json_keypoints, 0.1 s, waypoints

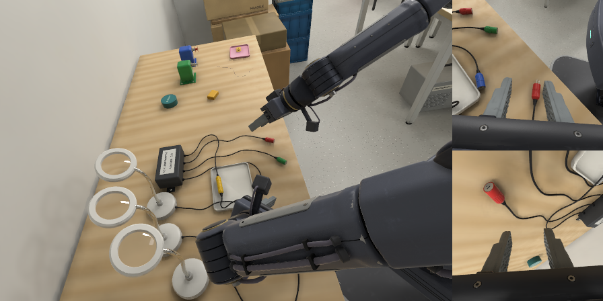R 541 218 67, 56 41 -72, -16 91 39, 40. L 310 371 72, 19 -75 -63, -97 -24 0, 39. Camera 128 578 576, 59 -33 -74, -62 -77 -15
{"right": {"points": [473.1, 168.8, 153.2, 545.6, 190.1, 55.2, 535.8, 245.0, 78.5]}, "left": {"points": [286.8, 460.5, 148.4, 280.8, 363.4, 72.2, 338.4, 377.9, 72.4]}}

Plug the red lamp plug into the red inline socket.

{"right": {"points": [469.6, 169.7, 153.3, 541.9, 187.0, 54.4, 529.1, 243.0, 73.3]}, "left": {"points": [283.1, 457.5, 141.3, 272.8, 360.3, 65.6, 331.1, 372.2, 65.7]}}
